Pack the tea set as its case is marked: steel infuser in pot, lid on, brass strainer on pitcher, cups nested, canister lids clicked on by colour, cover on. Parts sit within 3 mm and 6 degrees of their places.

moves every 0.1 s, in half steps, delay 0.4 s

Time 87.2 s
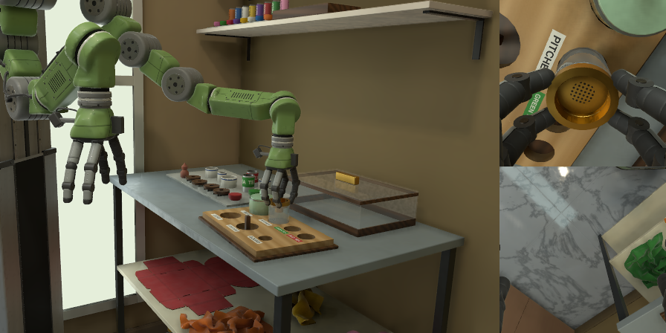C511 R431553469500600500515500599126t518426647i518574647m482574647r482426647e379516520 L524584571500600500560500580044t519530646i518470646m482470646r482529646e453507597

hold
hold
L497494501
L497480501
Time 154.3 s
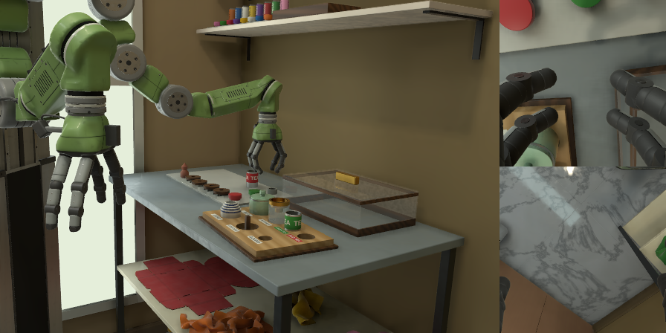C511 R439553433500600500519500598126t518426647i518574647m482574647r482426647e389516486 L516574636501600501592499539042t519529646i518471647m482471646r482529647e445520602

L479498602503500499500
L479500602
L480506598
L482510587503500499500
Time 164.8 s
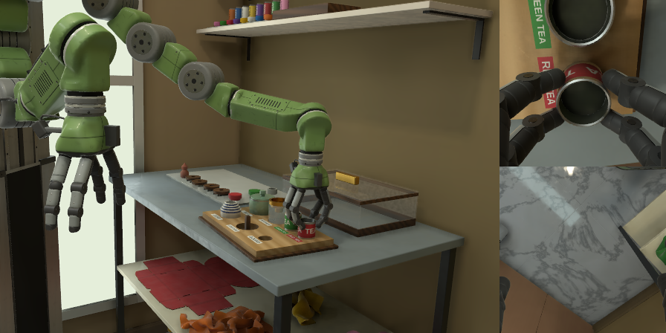C511 R439553433500600500519500598126t518426647i518574647m482574647r482426647e389516486 L540589540500600503592499539029t519523646i518478646m482477646r482523646e470504562

L499482502
L497466505
L490448524500498500500
L484438549t500501500m500499500
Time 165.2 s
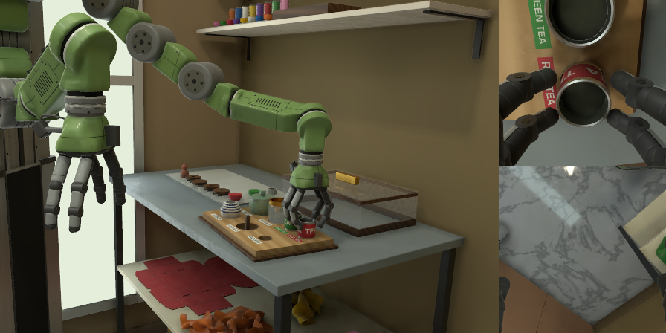C511 R439553433500600500519500598126t518426647i518574647m482574647r482426647e389516486 L540589540500600503592499539041t518529646i518471646m482472646r482529647e469504562

L478450578500496500500
L474470596499496502500
L471486604499496502500
L472496607499496502500
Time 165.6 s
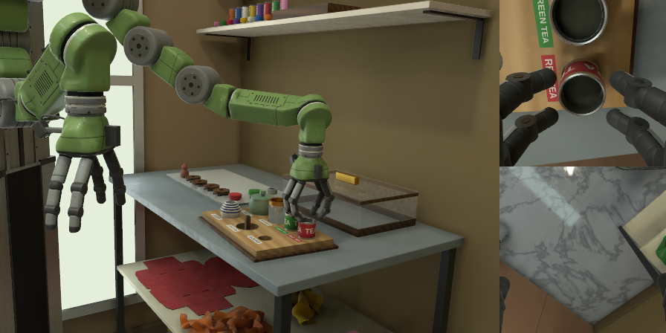C511 R439553433500600500519500598126t518426647i518574647m482574647r482426647e389516486 L539580543501600503592498540042t518528647i518471646m482471646r482529647e464510566

L472502607501496503500
L473502605502496501500
L473500605502494501500
L471500604
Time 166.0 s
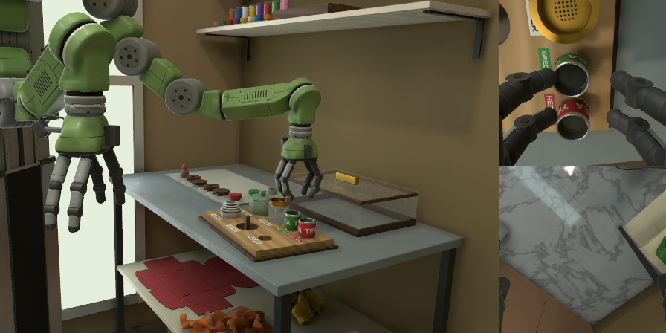C511 R439553433500600500519500598126t518426647i518574647m482574647r482426647e389516486 L533574563501600502591498542042t518529647i518471646m482471646r482529647e456517577

L471500604500496500500
L472500603500496500500
L472500603500496500500
L472500603500496500500
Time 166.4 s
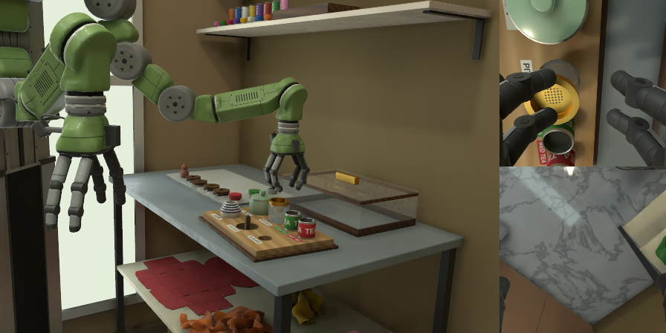C511 R439553433500600500519500598126t518426647i518574647m482574647r482426647e389516486 L528575582500600502589499545042t518529647i518471646m482470646r482529647e451520583

L472500603500494500500
L472502603
L472502603502496501500
L472504603502496501500
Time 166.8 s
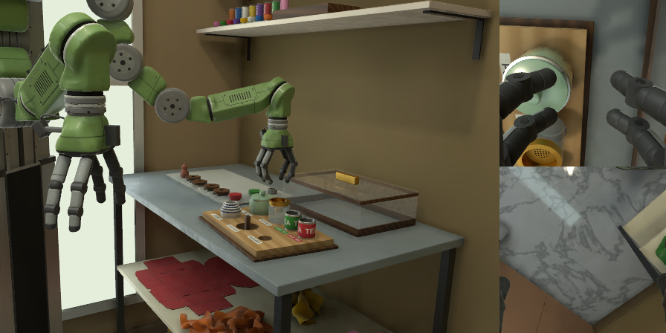C511 R439553433500600500519500598126t518426647i518574647m482574647r482426647e389516486 L522575605500600501588499547042t518529647i518471646m482470646r482529647e446522591

L472510600500496500500
L473518598500494500500
L476534589
L481544573501496498500
